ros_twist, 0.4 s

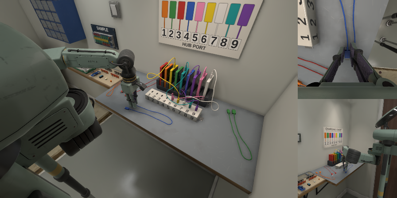R 537 72 35, 1 -2 -100, -99 -12 0, 16. Base. Camera 168 -330 534, 58 47 -66, 60 -80 -4

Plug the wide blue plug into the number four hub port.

twist: {linear: {x: 0.015, y: -0.019, z: 0.061}, angular: {x: -0.40, y: 0.09, z: -1.34}}
gripper: {position: 0.013}
cmd_vel: {linear: {x: 0.000, y: 0.000}, angular: {z: 0.000}}
